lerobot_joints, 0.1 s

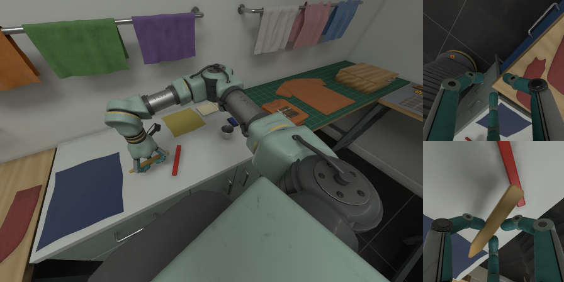R joints 91 23 -96 104 -123 102 52, 464 -65 499, 0 -1 -100, -100 3 0, 29, tips 0 -25 132, 19 11 132, -19 11 132. L joints -42 83 62 110 148 -142 -52, 301 547 601, 0 -1 -100, 53 85 0, 39, tips 0 27 147, 24 -14 147, -24 -14 147. Torso joints 343. Base. Head -40 49. Camera 85 -48 974, 50 -43 -75, -64 -76 0
{"right_j1.pos": 90.6, "right_j2.pos": 23.3, "right_j3.pos": -96.4, "right_j4.pos": 104.4, "right_j5.pos": -122.8, "right_j6.pos": 101.5, "right_j7.pos": 51.6, "right_grip.pos": 21, "right_thumb_x.pos": 0.0, "right_thumb_y.pos": -24.7, "right_thumb_z.pos": 132.4, "right_index_x.pos": 18.6, "right_index_y.pos": 11.1, "right_index_z.pos": 131.6, "right_middle_x.pos": -18.8, "right_middle_y.pos": 10.7, "right_middle_z.pos": 131.5, "left_j1.pos": -41.5, "left_j2.pos": 82.5, "left_j3.pos": 61.8, "left_j4.pos": 109.9, "left_j5.pos": 147.6, "left_j6.pos": -142.5, "left_j7.pos": -52.1, "left_grip.pos": 28, "left_thumb_x.pos": 0.0, "left_thumb_y.pos": 27.4, "left_thumb_z.pos": 146.6, "left_index_x.pos": 24.3, "left_index_y.pos": -13.7, "left_index_z.pos": 146.6, "left_middle_x.pos": -24.3, "left_middle_y.pos": -13.8, "left_middle_z.pos": 146.6, "t1.pos": 343.0, "forward.pos": 0.0, "left.pos": 0.0, "turn_left.pos": 0.0, "pan.pos": -40.1, "tilt.pos": 48.6}

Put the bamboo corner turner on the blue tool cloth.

{"right_j1.pos": 89.8, "right_j2.pos": 17.0, "right_j3.pos": -95.2, "right_j4.pos": 103.9, "right_j5.pos": -123.3, "right_j6.pos": 102.0, "right_j7.pos": 56.2, "right_grip.pos": 10, "right_thumb_x.pos": 0.0, "right_thumb_y.pos": -21.3, "right_thumb_z.pos": 130.8, "right_index_x.pos": 18.6, "right_index_y.pos": 8.2, "right_index_z.pos": 130.6, "right_middle_x.pos": -18.5, "right_middle_y.pos": 7.3, "right_middle_z.pos": 130.5, "left_j1.pos": -41.5, "left_j2.pos": 82.5, "left_j3.pos": 61.8, "left_j4.pos": 110.0, "left_j5.pos": 147.7, "left_j6.pos": -142.5, "left_j7.pos": -52.1, "left_grip.pos": 28, "left_thumb_x.pos": 0.0, "left_thumb_y.pos": 27.7, "left_thumb_z.pos": 146.7, "left_index_x.pos": 24.7, "left_index_y.pos": -13.5, "left_index_z.pos": 146.7, "left_middle_x.pos": -24.7, "left_middle_y.pos": -13.6, "left_middle_z.pos": 146.7, "t1.pos": 343.0, "forward.pos": 0.0, "left.pos": 0.0, "turn_left.pos": 0.0, "pan.pos": -40.0, "tilt.pos": 48.5}
